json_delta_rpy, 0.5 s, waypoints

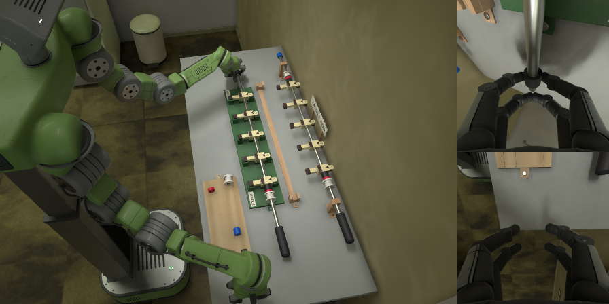R 460 -467 137, 0 2 -100, 100 1 0, 41, tips 19 -29 146, 18 29 147, -18 29 146, -18 -29 146. L 613 588 54, 35 52 -78, -92 1 -40, 21, tips 19 18 146, 18 -19 146, -18 -5 141, -18 5 141. Base. Camera 373 -697 1231, 9 56 -82, 99 -17 -1

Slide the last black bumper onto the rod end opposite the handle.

{"right": {"position": {"x": -0.1, "y": -0.6, "z": -0.3}, "thumb": {"thumb_x": -0.1, "thumb_y": 0.3, "thumb_z": 0.0}, "index": {"index_x": 0.0, "index_y": 0.3, "index_z": -0.1}, "middle": {"middle_x": 0.0, "middle_y": 0.1, "middle_z": -0.1}, "ring": {"ring_x": 0.0, "ring_y": -0.3, "ring_z": -0.1}}, "left": {"position": {"x": -0.1, "y": 0.1, "z": 0.0}, "rotation": {"roll": -0.3, "pitch": 0.0, "yaw": -0.2}, "grip": 0.19, "thumb": {"thumb_x": 0.0, "thumb_y": 1.2, "thumb_z": 0.1}, "index": {"index_x": 0.0, "index_y": -1.9, "index_z": 0.3}, "middle": {"middle_x": 0.0, "middle_y": -1.7, "middle_z": 0.3}, "ring": {"ring_x": 0.0, "ring_y": 1.9, "ring_z": 0.4}}}
